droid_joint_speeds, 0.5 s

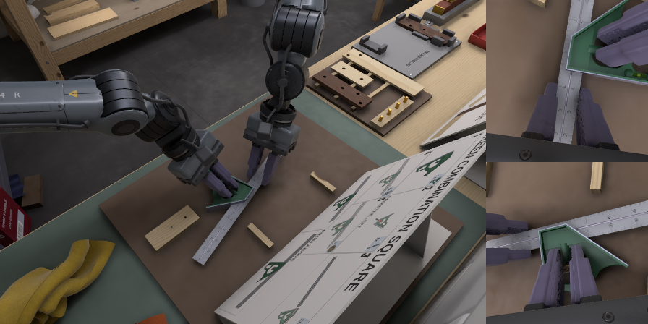R joints 73 32 -100 103 -40 -35 -49, 524 -30 34, 47 32 -82, 26 -94 -22, 13. L joints 88 26 -116 87 -37 5 -102, 543 44 28, 12 -42 -90, -96 -26 0, 25. Torso joints 623. Base. Camera 850 -277 622, -47 42 -78, 68 73 -1

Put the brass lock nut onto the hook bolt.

[0.00, -0.02, 0.01, -0.04, 0.00, 0.02, -0.01, 1.00, 0.00, 0.00, 0.00, 0.00, 0.00, 0.00, 0.00, 1.00, 0.000, 0.000, 0.000, 0.000]
